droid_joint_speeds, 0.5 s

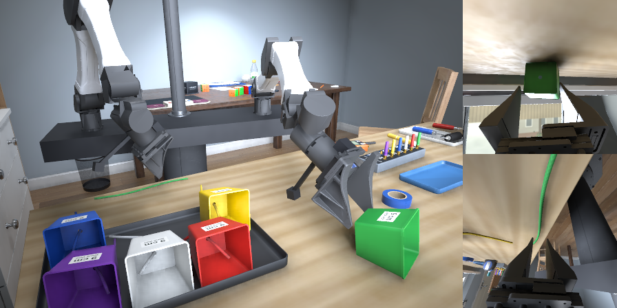R joints 22 26 121 30 56 -84, 341 -123 36, -16 53 -83, -96 -29 0, 25. L joints 13 69 54 2 119 25, 730 214 58, 81 31 -50, -40 91 -10, 75. Camera 1145 -143 364, -90 26 -34, 29 96 -3

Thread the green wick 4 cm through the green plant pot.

[0.00, 0.00, 0.00, 0.00, 0.00, 0.00, 0.67, -0.02, 0.08, -0.13, 0.08, -0.03, -0.01, 0.00]
